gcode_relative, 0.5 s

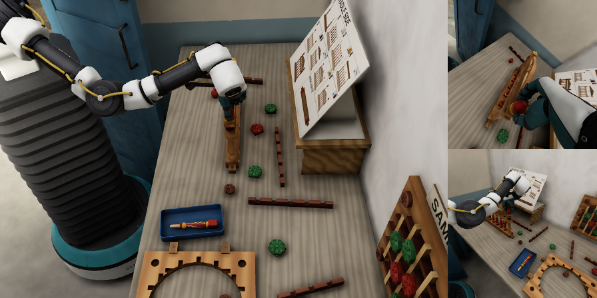R 463 -521 241, -1 -1 -100, 57 82 -1, 28, tips 15 22 125, 24 64 126, 6 67 126, -10 40 66, -21 39 60. Base. Camera 42 -1302 1024, 31 61 -73, 86 -51 -6

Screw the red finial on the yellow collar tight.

G91 G1 X-0.2 Y0.5 Z0.1 A0.2 B-0.3 C-42.1 S9.7
M100 (thumb) 1.1 9.7 -2.3
M100 (index) -1.5 -3.3 -1.5
M100 (middle) 0.0 -6.6 -2.0
M100 (ring) 0.1 0.0 -5.6
M100 (little) 0.9 1.1 -4.0
